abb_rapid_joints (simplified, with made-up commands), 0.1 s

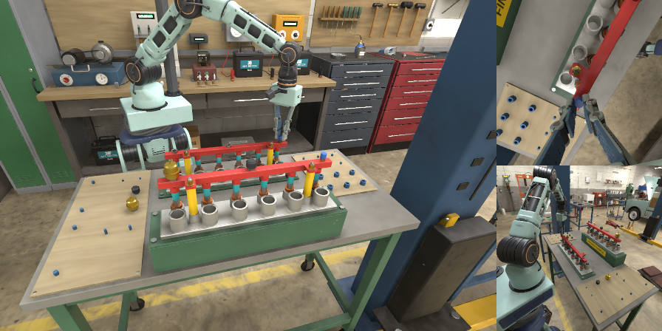R joints -34 43 9 75 -7 63 106, 488 376 157, -1 0 -100, -88 -47 1, 15. Torso joints 420. Base. Camera 1176 -174 567, -72 43 -54, 50 87 3
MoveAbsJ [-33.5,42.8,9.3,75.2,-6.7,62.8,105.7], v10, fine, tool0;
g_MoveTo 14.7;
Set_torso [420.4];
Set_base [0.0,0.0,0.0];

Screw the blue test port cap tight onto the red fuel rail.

MoveAbsJ [-37.1,42.4,3.3,75.2,-2.8,62.8,129.4], v300, fine, tool0;
g_MoveTo 8.1;
Set_base [0.0,0.1,0.0];
